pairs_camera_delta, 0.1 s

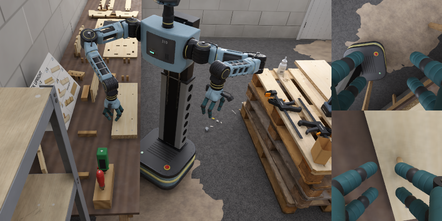R -296 35 1551, -4 76 65, 99 12 -9, 20, tips 19 -19 131, 19 17 129, -19 19 131, -19 -19 131. L 218 -2 1296, -5 76 64, -68 44 -58, 54, tips 19 35 131, 19 -35 131, -19 -35 131, -19 35 131. Base. Camera 1105, 5 -76 -65

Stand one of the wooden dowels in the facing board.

R: position x=-3 y=+9 z=+8 rotation rx=-0.1 ry=-0.3 rz=+0.3 grip=+2 thumb thumb_x=+0 thumb_y=+0 thumb_z=+0 index index_x=+0 index_y=+2 index_z=+2 middle middle_x=+0 middle_y=-1 middle_z=+0 ring ring_x=+0 ring_y=+0 ring_z=+0 | L: position x=-1 y=+0 z=+0 rotation rx=+0.0 ry=+0.1 rz=-0.1 grip=+1 thumb thumb_x=+0 thumb_y=+0 thumb_z=+0 index index_x=+0 index_y=+0 index_z=+0 middle middle_x=+0 middle_y=-1 middle_z=+0 ring ring_x=+0 ring_y=+0 ring_z=+0 | base forward=+0 left=+0 turn_left=+0.0
